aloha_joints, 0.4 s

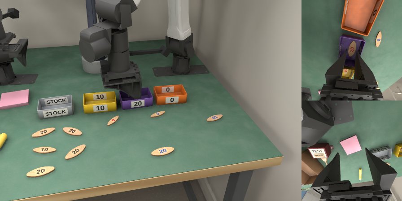R joints 26 -24 126 78 89 26, 164 -226 108, -1 1 -100, 0 100 1, 75. L joints 49 9 115 57 91 -35, 250 126 32, 0 4 -100, 99 10 0, 27. Camera 882 70 432, -82 12 -55, 14 99 1
[0.856, 0.166, 2.015, 0.991, 1.594, -0.613, 0.35, 0.450, -0.413, 2.202, 1.356, 1.556, 0.447, 1.00]

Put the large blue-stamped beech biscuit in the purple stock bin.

[0.735, 0.209, 1.790, 1.116, 1.594, -0.674, 0.60, 0.450, -0.413, 2.202, 1.356, 1.556, 0.447, 1.00]
